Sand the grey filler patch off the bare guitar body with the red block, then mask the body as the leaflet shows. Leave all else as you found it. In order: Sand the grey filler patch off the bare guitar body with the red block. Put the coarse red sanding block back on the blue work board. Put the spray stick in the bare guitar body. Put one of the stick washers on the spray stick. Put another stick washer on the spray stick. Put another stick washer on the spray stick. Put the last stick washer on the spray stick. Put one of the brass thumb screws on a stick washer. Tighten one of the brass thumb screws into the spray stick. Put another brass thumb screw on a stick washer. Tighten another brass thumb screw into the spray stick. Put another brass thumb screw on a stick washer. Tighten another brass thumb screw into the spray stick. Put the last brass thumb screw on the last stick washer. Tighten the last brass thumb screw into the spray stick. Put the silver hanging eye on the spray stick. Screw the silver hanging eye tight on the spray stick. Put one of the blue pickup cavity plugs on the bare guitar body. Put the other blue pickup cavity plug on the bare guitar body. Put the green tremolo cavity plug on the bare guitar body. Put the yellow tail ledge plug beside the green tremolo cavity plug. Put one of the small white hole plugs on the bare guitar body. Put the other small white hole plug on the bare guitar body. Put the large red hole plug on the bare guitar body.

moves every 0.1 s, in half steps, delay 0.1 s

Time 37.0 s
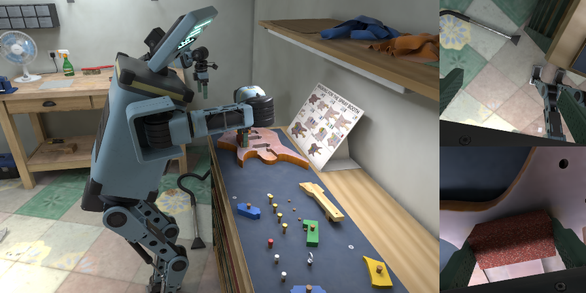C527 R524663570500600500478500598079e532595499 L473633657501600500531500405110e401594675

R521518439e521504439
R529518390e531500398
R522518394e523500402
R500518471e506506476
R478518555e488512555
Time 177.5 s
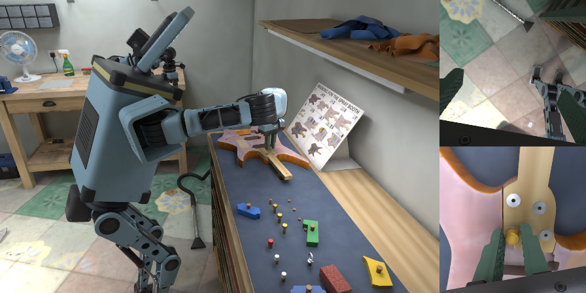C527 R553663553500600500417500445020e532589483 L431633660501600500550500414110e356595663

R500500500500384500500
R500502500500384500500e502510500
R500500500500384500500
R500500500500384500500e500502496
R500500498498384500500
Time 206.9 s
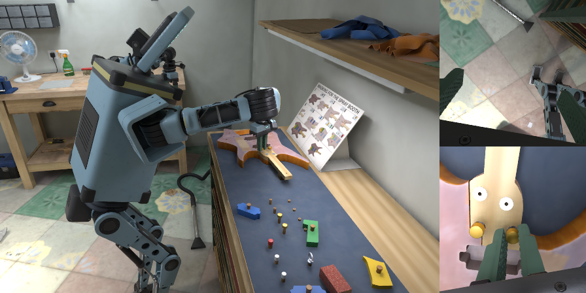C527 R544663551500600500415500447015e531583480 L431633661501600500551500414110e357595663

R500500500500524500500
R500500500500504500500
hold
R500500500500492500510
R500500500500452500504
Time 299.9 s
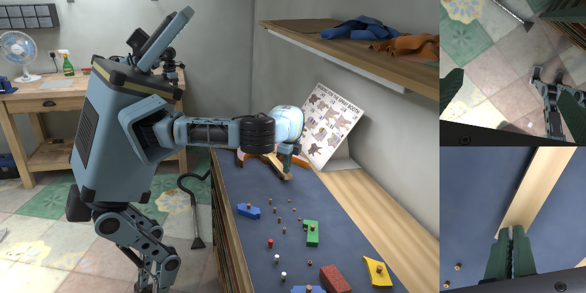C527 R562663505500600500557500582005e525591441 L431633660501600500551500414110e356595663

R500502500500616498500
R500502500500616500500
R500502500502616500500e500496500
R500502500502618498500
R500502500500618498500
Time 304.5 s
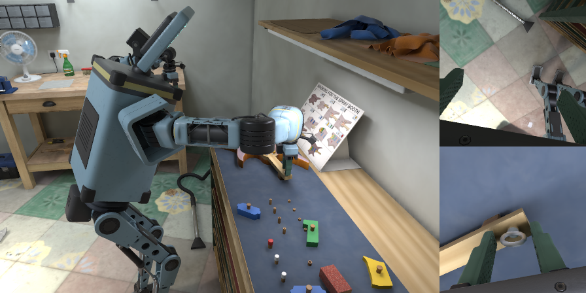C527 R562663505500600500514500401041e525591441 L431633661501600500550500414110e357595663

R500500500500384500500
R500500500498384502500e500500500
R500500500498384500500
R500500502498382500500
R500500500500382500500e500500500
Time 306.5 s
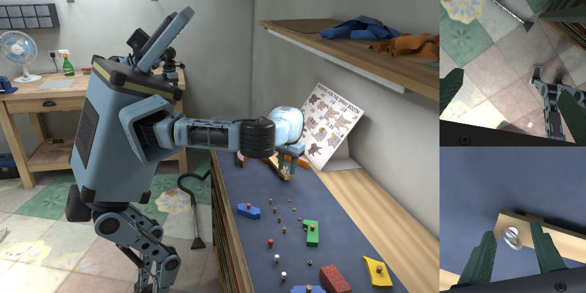C527 R562663505500600500426500567041e525593441 L431633661501600500550500414110e357595663

hold
hold
hold
hold
hold
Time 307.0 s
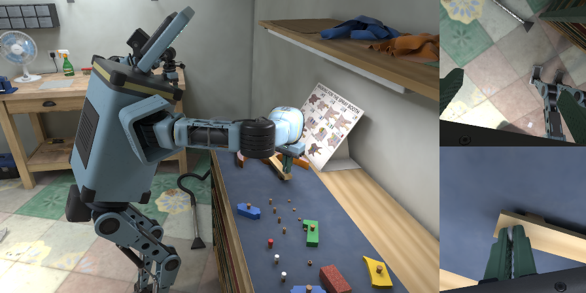C527 R562663505500600500426500567005e525593441 L431633660501600500550500414110e357595663

hold
hold
R498500500500548498500
R498500500500596498500e500492502
R498500500502616500500
R498500502502618498500
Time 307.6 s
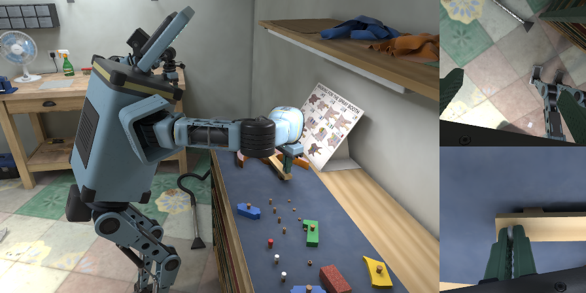C527 R562663505500600500463500593005e525593441 L431633661501600500551500414110e356595663

R498500502500618498500e500498500
R498500502502618498500
R498500502502618498500
R498500502500618500500e500494502
R498500502502618500500
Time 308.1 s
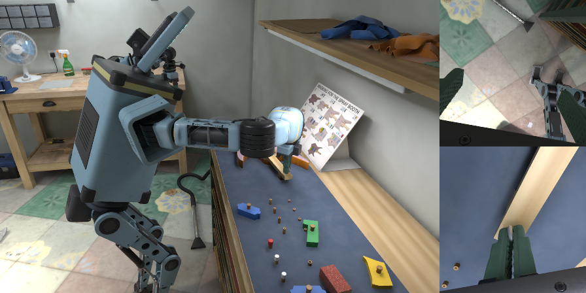C527 R562663505500600500556500583005e524593441 L431633660501600500550500414110e357595663

R498500502502618500500
R498500502502618500500e500496500
R498500502502618500500
R500500502502618498500
R500500502502618498500e500498500
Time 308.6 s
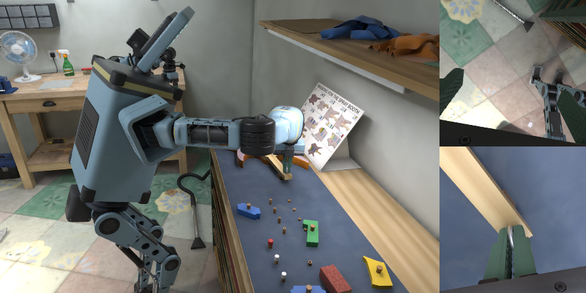C527 R562663505500600500597500478005e525592441 L431633661501600500550500414110e357595663

R500500502502618498500
R500500502502618498500e498494498
R500500502502616498500
R500500502502616498500
R500500502502616496500e500496500
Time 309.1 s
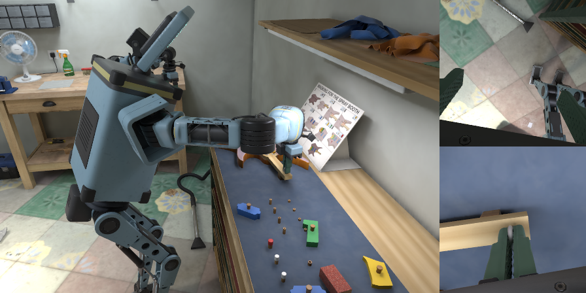C527 R562663505499600500525500403005e525591441 L431633660501600500550500414110e356595663

R500500502502618496500
R500500502502618498500
R500500500500616498500e500498500
R500500500500616498500
R500500500500616498500e500492502
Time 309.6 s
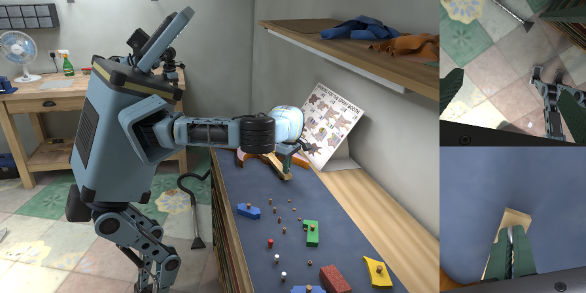C527 R562663505500600500434500425005e525591441 L431633660501600500550500414110e357595663

R500500500500616498500
R500500500500610498500
R500500500500570498500
hold
hold
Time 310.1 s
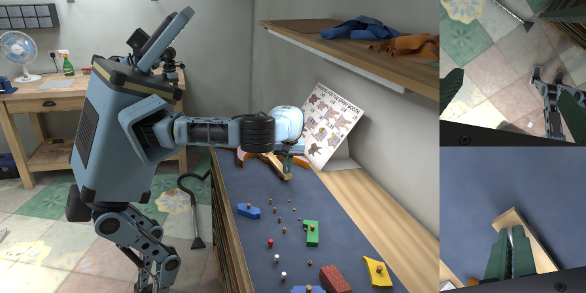C527 R562663505500600500401500511005e525590441 L431633661501600500550500414110e356595663

R500500500500500500500
hold
hold
R500500500500500498536
hold
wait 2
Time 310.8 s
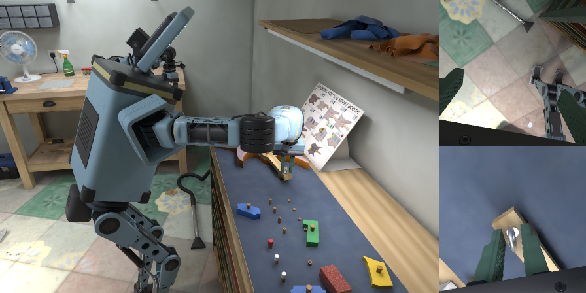C527 R562663505501600500401501511027e524590441 L431633661501600500550500414110e356595663

hold
hold
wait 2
R500500500500492500500
R500500500500454500500e500498500
R500500500500412500500
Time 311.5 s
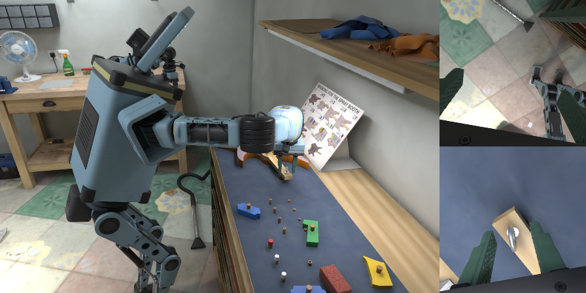C527 R562663505501600500400501509041e524590441 L431633661501600500550500414110e356595663

R500500500498392500500e500500500
R500500500498388500500
R500500500498388502500e502500504
R500502500498388502500
R500500500498388500500
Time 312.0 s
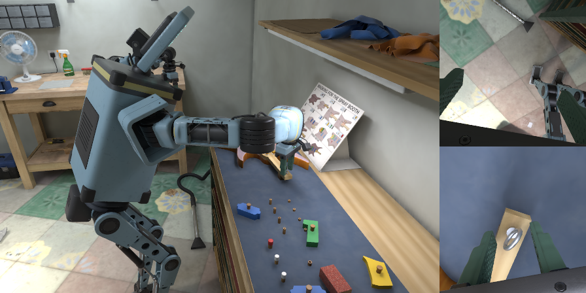C527 R562663505500600500434500425041e524590441 L431633661501600500550500414110e356595663

R500500500498388500500e500500500
R500500500500386500500
R500500500500386500500
R498502498498388500500e500498500
R500500500498396500500
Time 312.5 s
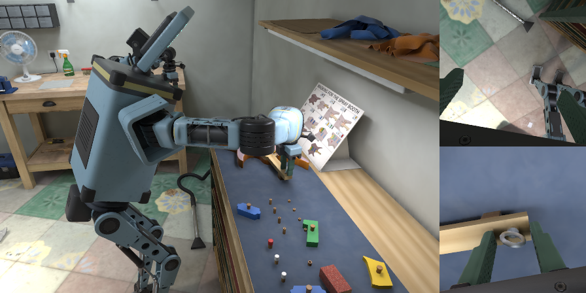C527 R562663505501600500542500409041e524592441 L431633661501600500550500414110e356595663

R500498502498434500500
R500500500500476500500
hold
hold
R500500500500500500460
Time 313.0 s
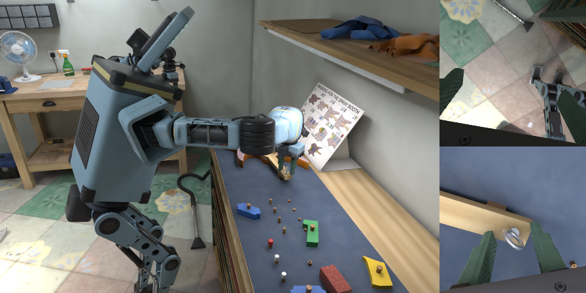C527 R562663505501600500574500433041e524591441 L431633661501600500550500414110e357595663

hold
hold
hold
hold
hold
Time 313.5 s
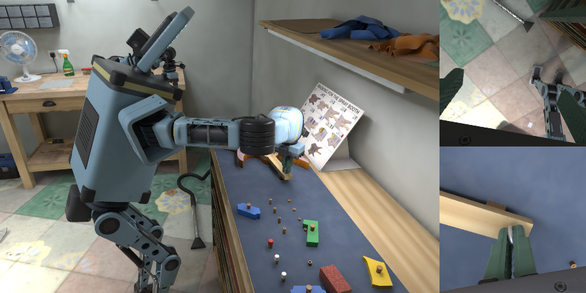C527 R562663505501600501574500433005e524591441 L431633660501600500550500414110e357595663

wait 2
R500498500500544500500
R500498500500586502500
R500498500500602500500e502492506
R500498500500604500500
R500498500500606500500
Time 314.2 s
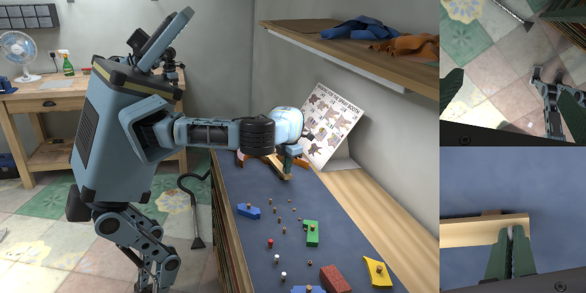C527 R562663505500600500541500409005e524591441 L431633661501600500550500414110e356595663

R500498500500604500500
R500498500500604500500e500492502
R500498500500604500500
R500498500502604500500
R500498500502602498500
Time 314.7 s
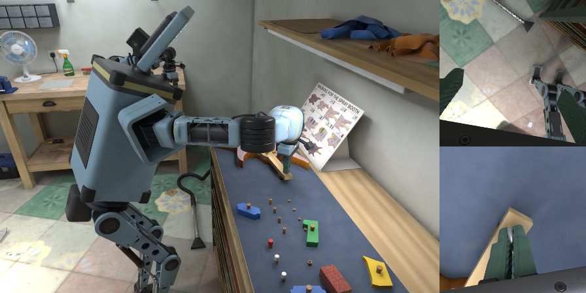C527 R562663505500600500448500415005e525590442 L431633661501600500551500414110e356595663

R500498500500590500500e500492502
R500498500500572500500
R500498500500552498500
R500498500500536498500
R500498500500524500500
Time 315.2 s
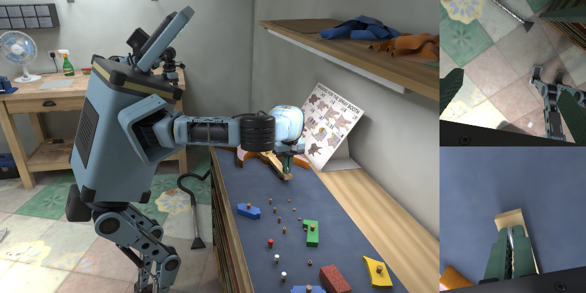C527 R562663505500600499402500481005e525590442 L431633661501600500550500414110e356595663

R500498500500516500500
hold
hold
R500500500500500500500
hold
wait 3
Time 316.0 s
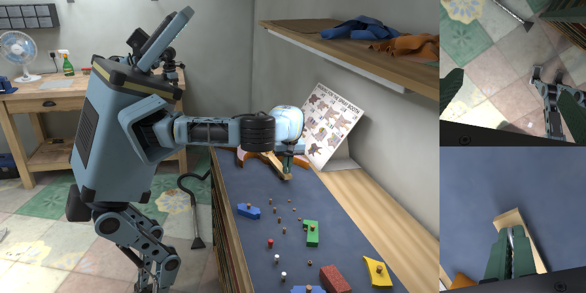C527 R562663505500600499400499492005e525590442 L431633661501600500550500414110e356595663

R500500500500500500517
hold
hold
hold
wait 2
R500476500500500500508
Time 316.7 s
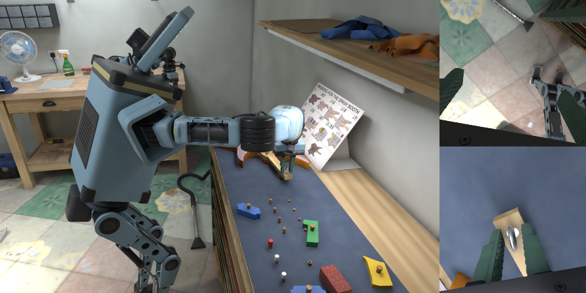C527 R562663505500600499400499492022e525590442 L431633661501600500550500414110e356595663

R498450496
R498430482
R497426460500498500500
R493446428500488500500
R491476402500476500500
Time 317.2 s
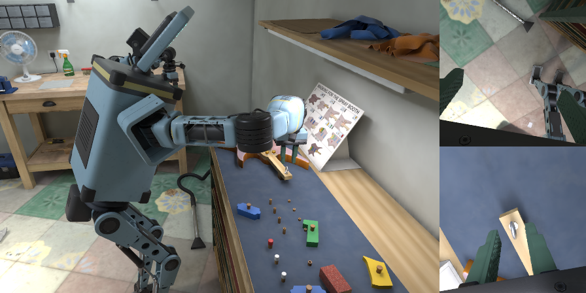C527 R561649499500600500400500490030e522587437 L431633661501600500550500414110e356595663

R490496388498472500500
R490500386498474500500
R492498388500476500500
R490498388500476502500
R490500388498476502500
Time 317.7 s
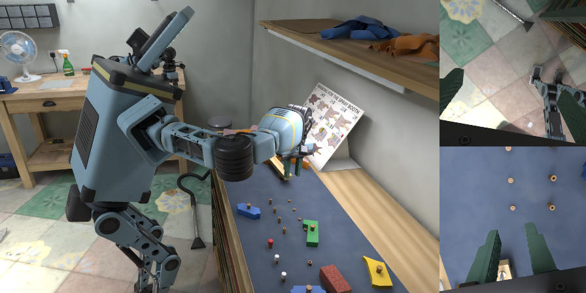C527 R559647470500600500406500467030e507594416 L431633661501600500550500414110e356595663

R490502388498476500500
R490502388500476500500
R490500388500476500500e442538467
R490500388498476500500e450536473
R490500390498476502500e456532479
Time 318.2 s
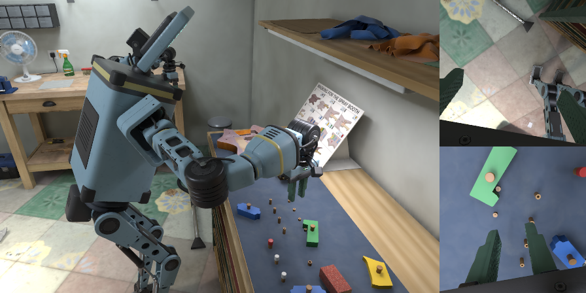C527 R556647442500600500414500448030e491604404 L431633661501600500550500414110e356595663

R490500390500476502500e458520481
R490500390500476500500e460514483
R488500390498476500500
R490500390498476500500
R492502390500476500500e480496492
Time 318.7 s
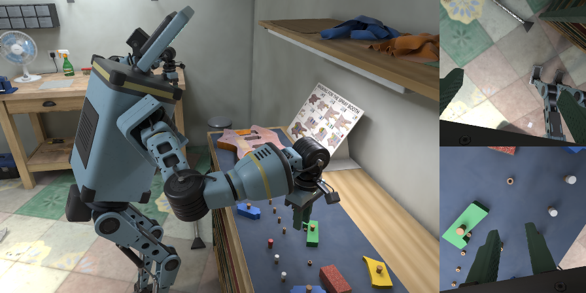C527 R552647410500600500429500429030e480610399 L431633661501600500550500414110e356595663

R490506390500474500500e484488492
R490518394498474500500e488490494
R491532404498474500500e496502500
R497548432e498504500
R501556460500494498500e496504500
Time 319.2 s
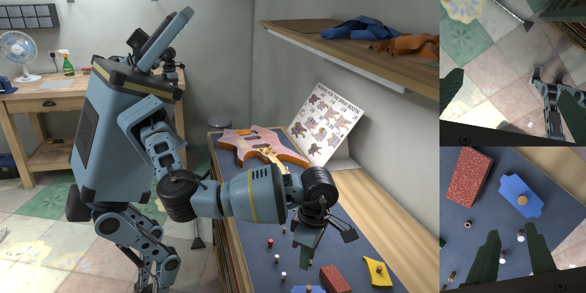C527 R549652382500600501447501415030e476609397 L431633661501600500551500414110e356595663

R500550482498498500500
R502530496
R500516500
hold
hold
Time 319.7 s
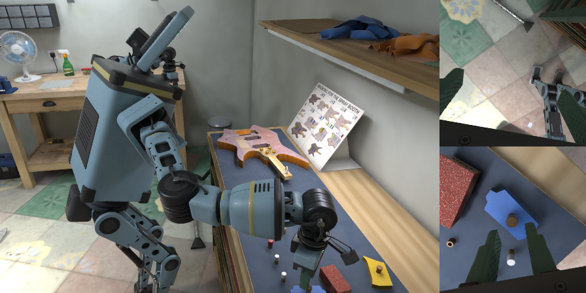C527 R549661378500600500448500415030e476609397 L431633661501600500551500414110e356595663

R506508496
R512518492500498500500
R510526494
R504530498
R500526498
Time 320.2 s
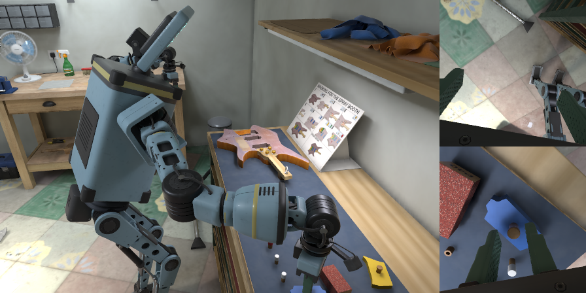C527 R551666377500600500449500414030e478609398 L431633661501600500550500414110e356595663

R500518500
hold
hold
hold
R500500500500500500470
hold
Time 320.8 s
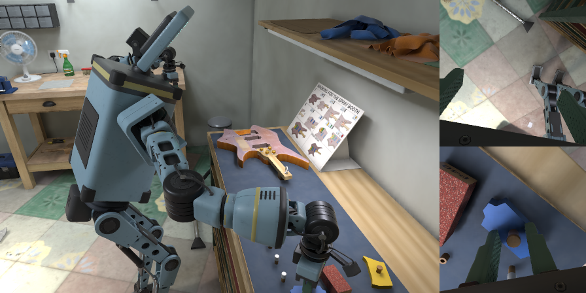C527 R551669377500600500449500414030e478609398 L431633661501600500550500414110e356595663

hold
hold
hold
hold
R500476500
R498450502
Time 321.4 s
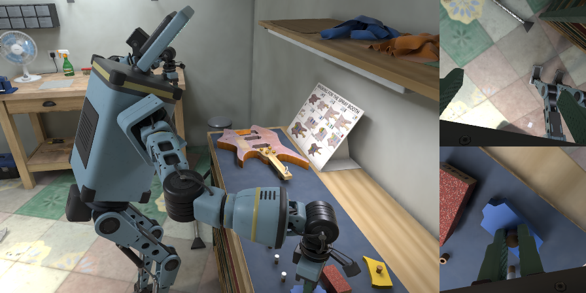C527 R551669377500600500449500414013e478609398 L431633661501600500550500414110e356595663

R498426512
R498416526e498498500
R497434558500498500500
R497462590500494500500
R496484606500494502500
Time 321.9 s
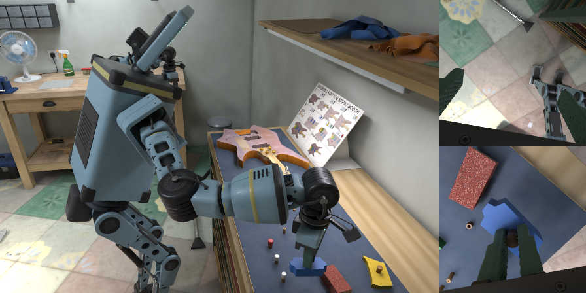C527 R551651386501600499450500414013e477608398 L431633661501600500551500414110e356594663

R496494610502494502500
R494500610e504504502
R496502610502496500500e510506504
R496502612502494500500
R496500612500494500500
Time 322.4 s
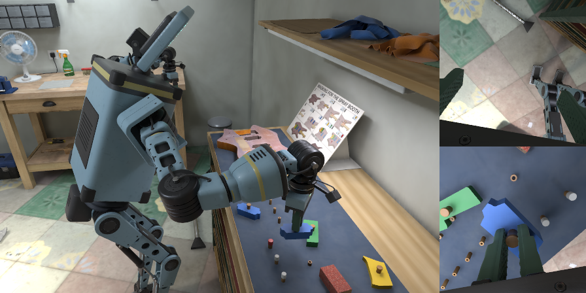C527 R550649412500600500453500412013e477609398 L431633661501600500550500414110e356595663

R496502612500494500500
R496502612
R496500610502496500500
R496500610502494500500
R496500610502494500500
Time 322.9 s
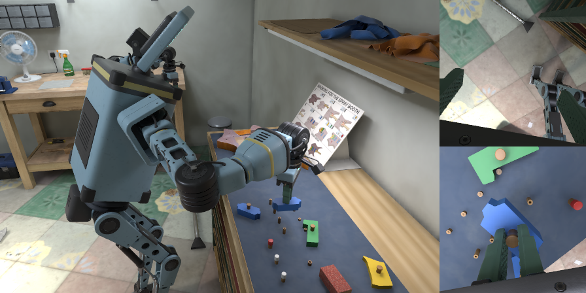C527 R549649442500600500458500409013e486605401 L431633661501600500550500414110e356595663

R496500610500494500500
R496500612500494500500
R496500612
R494498610502496500500e565472553
R494500610502494500500e565466559
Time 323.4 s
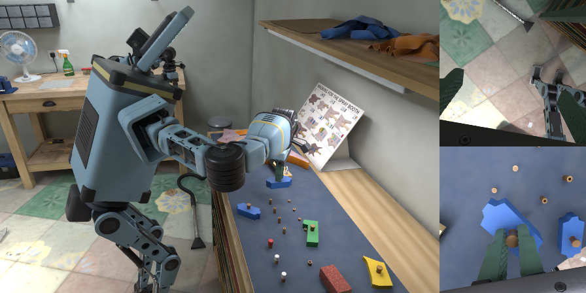C527 R548649472500600499462499407013e502598411 L431633661501600500550500414110e356595663

R496500610502494500500
R496500610500494500500
R496498610500494500500
R494498610e551474585
R494500610502496500500e545474591
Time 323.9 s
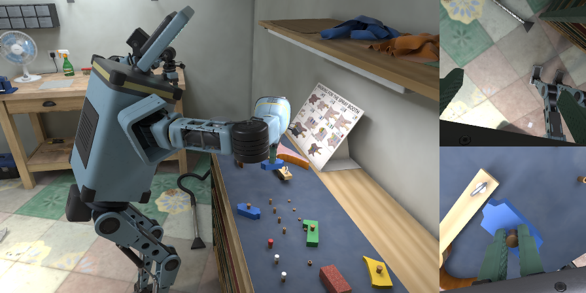C527 R547649502500600499467500406013e519590431 L431633661501600500550500414110e356595663

R494500610502494500500
R494500610500494500500
R494498610502496500500
R494500610502494500500
R494500610e514494604
